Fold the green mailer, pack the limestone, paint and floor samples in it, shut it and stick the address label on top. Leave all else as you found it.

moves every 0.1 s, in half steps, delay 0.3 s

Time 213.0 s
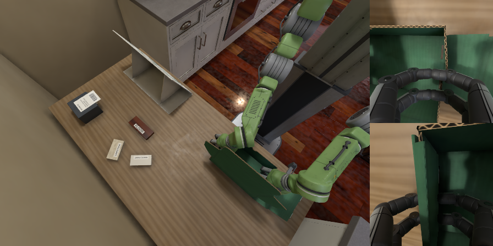C566 R547702308484598512571519432007t518494624i518516623m482516623r482494626e591626367 L591690268489598516572519433000t518505629i518495630m482494627r482506627e656622306

hold
R493536512 L500520504502500501500
R497530510 L498520504498500504500
R499522506505500496500 L498520504497498505500
R502516505503500495500 L498520504496498507500
R504510502502498496500 L499520502494500506500
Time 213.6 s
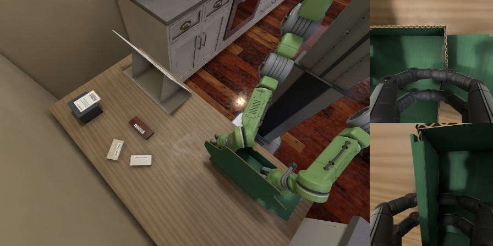C566 R547702308484598512571520432007t518494624i518516622m482516622r482494626e591626366 L591690268488598515571519433000t518505629i518495630m482494627r482506627e656622306

R504506500502498496500i500485495 L499520502496500507500
Ri500485494r500523483
Rt501508494m500485493r500523481
Ri500485493
Rt500508494 L502520501502502501500
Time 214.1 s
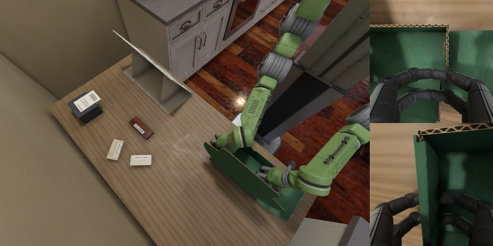C566 R547702308487599511571517432006t518493626i518515625m482515625r482494628e591626367 L589690268483598509571519432000t518505629i518495630m482494627r482506626e660623309

hold
hold
R504508500t500506496i500489495m500489495r500519487
R505508498501498498500t500502498i500496498m500496498r500507496
Rt500499500i500500501m500500501r500501500
